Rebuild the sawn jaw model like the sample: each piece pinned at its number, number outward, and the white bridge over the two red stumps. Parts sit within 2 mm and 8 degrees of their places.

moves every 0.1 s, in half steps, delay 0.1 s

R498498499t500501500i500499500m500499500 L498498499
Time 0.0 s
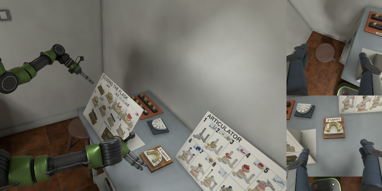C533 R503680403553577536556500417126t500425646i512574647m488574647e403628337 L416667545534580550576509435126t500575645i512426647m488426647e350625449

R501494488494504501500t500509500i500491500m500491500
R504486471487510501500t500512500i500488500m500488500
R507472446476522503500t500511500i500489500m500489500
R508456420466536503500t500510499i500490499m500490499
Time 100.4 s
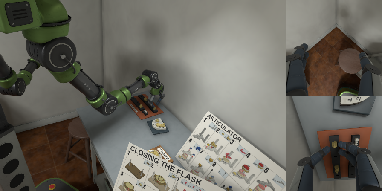C533 R536696523500600500415500448020t500481645i512518646m488518646e464645449 L355699602511580559595509471126t500575645i512426647m488426647e333658488

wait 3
R498508499500496500500t500497500i500503500m500503500
R498518499500494500500
R498528499
R500530497
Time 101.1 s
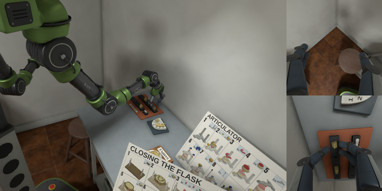C533 R536697523500600500416500446025t500479645i512520646m488520646e464645449 L355699602511580559595509471126t500575645i512426647m488426647e333658488

R500526497
R500520497
R500514497
hold
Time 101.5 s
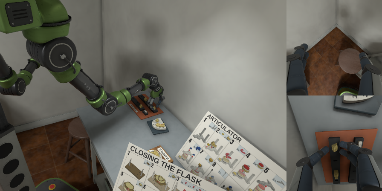C533 R536702523500600500416500445026t500478646i512521646m488521647e464645448 L355699602511580559595509471126t500575645i512426647m488426647e333658488

hold
hold
R498500499
hold
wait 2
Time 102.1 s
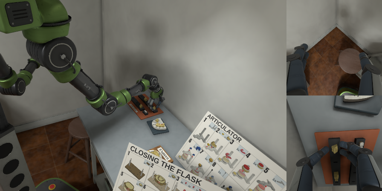C533 R536703523500600500416500445026t500478646i512521646m488521647e464645448 L355699602511580559595509471126t500575645i512426647m488426647e333658488

Rt500504500i500496500m500496500
Rt500505500m500495500
Rt500505500i500496500
Rt500505500i500495500m500495500
Rt500504500m500495500
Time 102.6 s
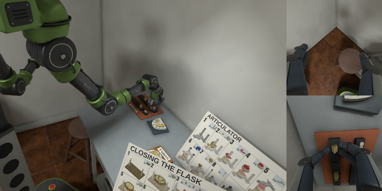C533 R536703523500600500416500445017t500483645i512517646m488516647e464645448 L355699602511580559595509471126t500575645i512426647m488426647e333658488

Rt500503500i500496500
Rt500503499i500498499m500498499
Rt500506497i500496498m500496498
R500498497t500508497i500495498m500495498
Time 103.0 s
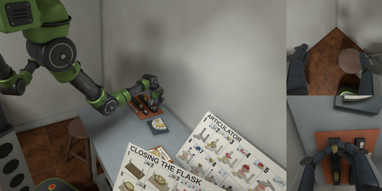C533 R536703523500600500416500445011t500485646i512514646m488514647e464645448 L355699602511580559595509471126t500575645i512426647m488426647e333658488

R500494497
R500488497m500494498
R500482497t500507497i500495498
R500478497i500494498
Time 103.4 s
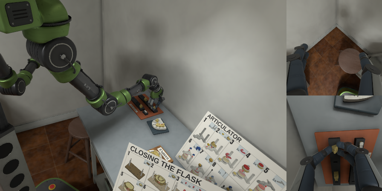C533 R536702523500600500416500445010t500487645i512514646m488513646e464645448 L355699602511580559595509471126t500575645i512426647m488426647e333658488

R498478499
R498480499
hold
hold
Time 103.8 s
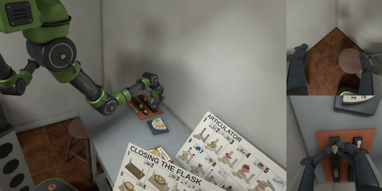C533 R536699523500600500416500445009t500487645i512514646m488513646e464645448 L355699602511580559595509471126t500575645i512426647m488426647e333658488

hold
hold
R501478496504500498500
R500460490510504493500
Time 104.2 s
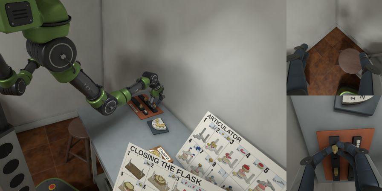C533 R536698523500600500416500445009t500487645i512514646m488513646e464645448 L355699602511580559595509471126t500575645i512426647m488426647e333658488

R498450469526510477500
R496452443543518464500
R495460413556526456500
R494466391560534457500
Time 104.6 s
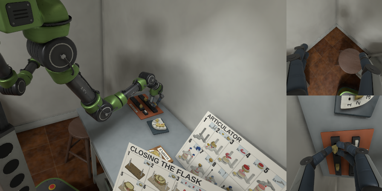C533 R536691518515597517414521453009t500487645i512514646m488513646e455653437 L355699603511580559595509471126t500575645i512426647m488426647e333658488

R495474379543548477500
R498484378523560502500
R504492395503570527500
R505500410487576542500
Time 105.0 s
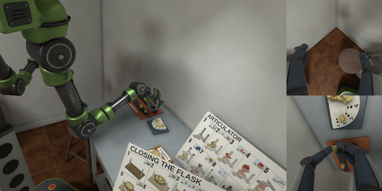C533 R536688500527592527407533483009t500487645i512514646m488513646e444659423 L355699602511580559595509471126t500575645i512426647m488426647e333657488

R507504429477578550500
R505508437472578554500t500506498m500493497
R504514449472568546500
R502522460475552539500
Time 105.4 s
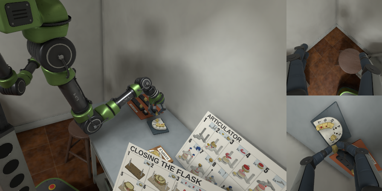C533 R537690490509599509402508519009t500487645i512514646m488513646e453656431 L355699603511580559595509471126t500575645i512426647m488426647e333657488

R500526473483534524500
R499526484
hold
hold
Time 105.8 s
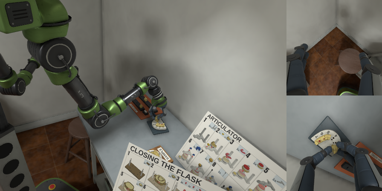C533 R536694486500600501406499533009t500487645i512514646m488513646e457653434 L355699602511580559595509471126t500575645i512426647m488426647e333658488

hold
hold
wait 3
R497506500499494494500
R497512500497490490500
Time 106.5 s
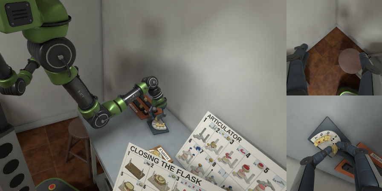C533 R537694486500600501406500533009t500487645i512514646m488513646e457653434 L355699602511580559595509471126t500575645i512426647m488426647e333657488

R497518500496490488500
R498516499
R498514499
hold
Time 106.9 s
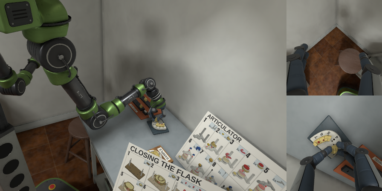C533 R536697487505600499404505529009t500487645i512514646m488513646e455654433 L355699602511580559595509471126t500575645i512426647m488426647e333657488

R500506500
hold
R500502500
R500502500
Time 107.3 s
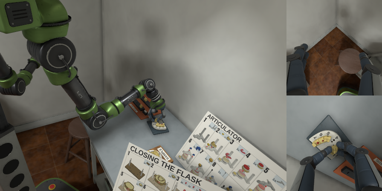C533 R536698487505600499404505529009t500487645i512514646m488513646e455654433 L355699602511580559595509471126t500575645i512426647m488426647e333657488

R501504498
hold
R500502497
hold
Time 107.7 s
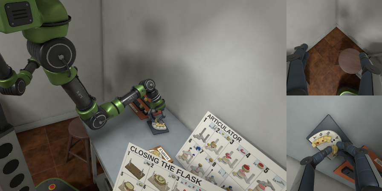C533 R537698487505600499404505529009t500487645i512514646m488513646e455654433 L355699602511580559595509471126t500575645i512426647m488426647e333657488

hold
hold
hold
R498502499
R498506499
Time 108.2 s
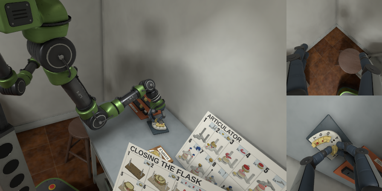C533 R536699487505600499404505529009t500487645i512514646m488513646e455654433 L355699602511580559595509471126t500575645i512426647m488426647e333657488

R500508500
R500510497
R500498497
hold
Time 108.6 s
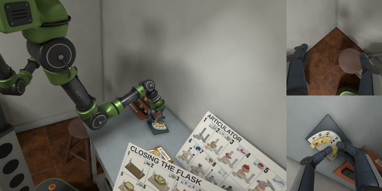C533 R536700487505600499404505529009t500487645i512513646m488513646e455654433 L355699602511580559595509471126t500575645i512426647m488426647e333657488

hold
hold
hold
hold
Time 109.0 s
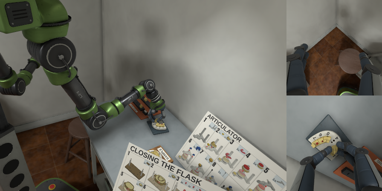C533 R536699487505600499404505529009t500487645i512513646m488513646e455654433 L355699602511580559595509471126t500575645i512426647m488426647e333657488

R500490500
R500482500
R500478500
R498480499
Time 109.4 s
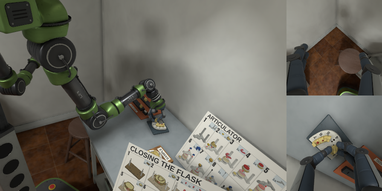C533 R537697487505600499404505529009t500487645i512513646m488513646e455654433 L355699602511580559595509471126t500575645i512426647m488426647e333657488

hold
hold
hold
R500498497
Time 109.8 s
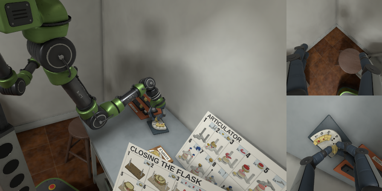C533 R536696487505600499404505529009t500487645i512513646m488513646e455654433 L355699602511580559595509471126t500575645i512426647m488426647e333657488

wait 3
R498500496500494497500
R498502496499490494500
R496506495497490493500
R498508496
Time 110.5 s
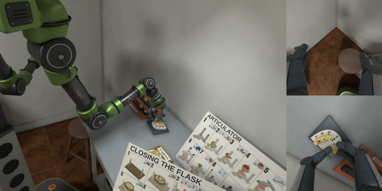C533 R536696487506600499404507526009t500487645i512513646m488513646e454655432 L355699602511580559595509471126t500575645i512426647m488426647e333658488

R498508499
R500508500
R502506501
hold
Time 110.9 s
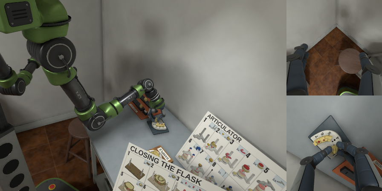C533 R536697487508600498403508524009t500487645i512513646m488513646e453655432 L355699602511580559595509471126t500575645i512426647m488426647e333657488

R500504500
hold
R498504499
R498504499
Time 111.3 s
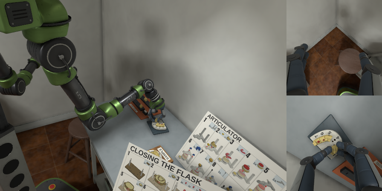C533 R537698487508600498403508524009t500487645i512513646m488513646e453655432 L355699602511580559595509471126t500575645i512426647m488426647e333657488

R500504497
hold
hold
R500494497
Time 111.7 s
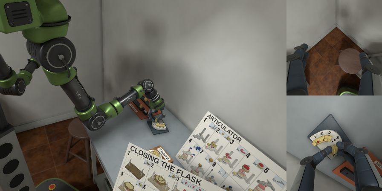C533 R537698487508600498403509524009t500487645i512513646m488513646e453655432 L355699602511580559595509471126t500575645i512426647m488426647e333657488

R500488497
R500484497
R498484499
R498488499
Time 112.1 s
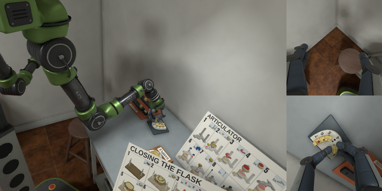C533 R537697487508600498403508524009t500487645i512513646m488513646e453655432 L355699602511580559595509471126t500575645i512426647m488426647e333658488

R498492499
hold
hold
hold
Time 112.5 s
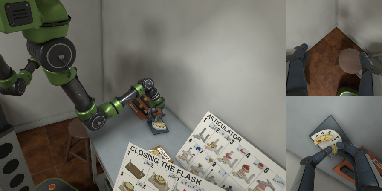C533 R536696487508600498403508524009t500487645i512513646m488513646e454655432 L355699602511580559595509471126t500575645i512426647m488426647e333657488

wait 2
R500498497
R499500494
R499504494
R500510497
R500510497
R500508500m500495498
